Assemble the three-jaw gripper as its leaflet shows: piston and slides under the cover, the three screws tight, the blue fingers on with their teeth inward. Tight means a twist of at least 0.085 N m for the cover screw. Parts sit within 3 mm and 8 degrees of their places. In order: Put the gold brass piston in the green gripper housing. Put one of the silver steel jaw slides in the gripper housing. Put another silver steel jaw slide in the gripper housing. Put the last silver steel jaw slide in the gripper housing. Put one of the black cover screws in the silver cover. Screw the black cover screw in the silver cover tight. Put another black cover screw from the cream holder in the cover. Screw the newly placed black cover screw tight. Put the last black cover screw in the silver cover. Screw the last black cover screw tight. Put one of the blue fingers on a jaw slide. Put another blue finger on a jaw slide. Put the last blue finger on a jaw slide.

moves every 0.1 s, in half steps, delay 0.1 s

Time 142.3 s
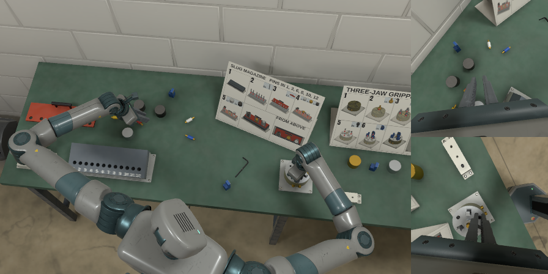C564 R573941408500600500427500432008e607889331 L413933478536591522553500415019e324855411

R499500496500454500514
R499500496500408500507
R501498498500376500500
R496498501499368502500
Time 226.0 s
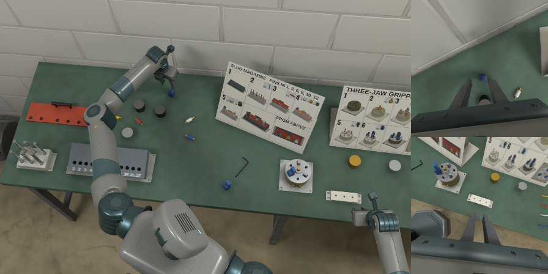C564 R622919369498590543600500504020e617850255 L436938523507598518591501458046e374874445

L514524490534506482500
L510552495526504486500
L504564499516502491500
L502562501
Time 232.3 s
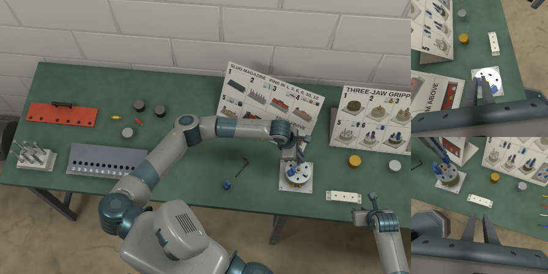C564 R622919369498591542600500504020e617850255 L576926424541591495487500401012e464878435

L496506499
L496508499
L496510499
L496512499
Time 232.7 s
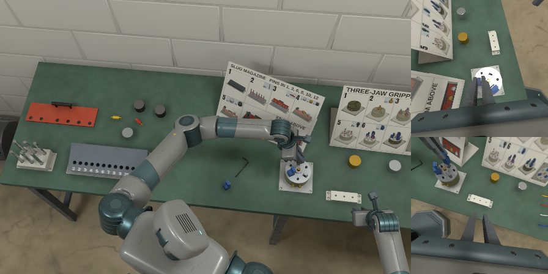C564 R622919369498591542600500504020e617850255 L576928424541591494487500401012e464879435

L496512499
L496512499
L498510499
L498510499
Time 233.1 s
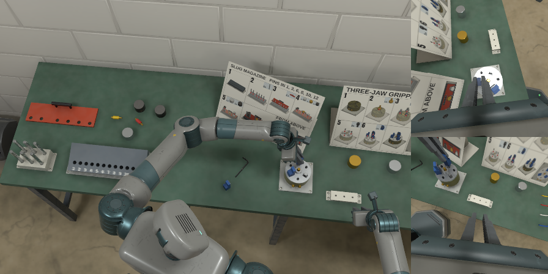C564 R622919369498591542600500504020e617850255 L576931424541591494487500401012e464881434

L498510499
L496510499
L496506499
hold
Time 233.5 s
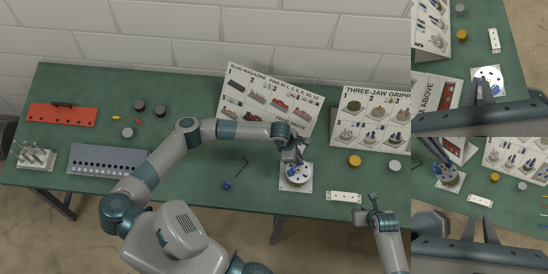C564 R622919369498591542600500504020e617850255 L576933424541591494487500401012e464882434

L496500499
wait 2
L496500499500500500514
L496500499500500500508
hold
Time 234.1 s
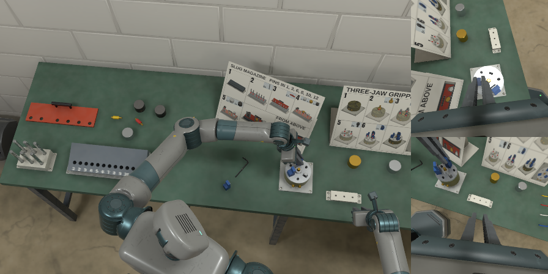C564 R622919369498591542600500504020e617850255 L576933424541591494487500401024e464882434

hold
hold
hold
L494490500
L489478500
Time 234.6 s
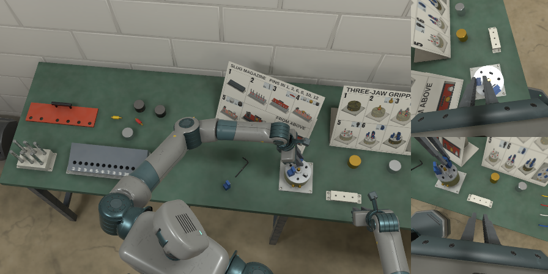C564 R622919369498591542600500504020e617850255 L576933424541591494487500401020e463882434

L482464502
L478452503
L478456503
hold
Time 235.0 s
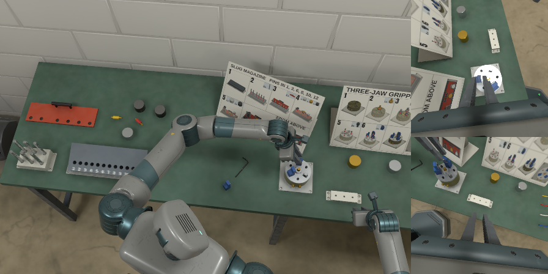C564 R622919369498591542600500504020e617850255 L573926425541591495487500401020e461879437

hold
hold
hold
L472492490501508503526
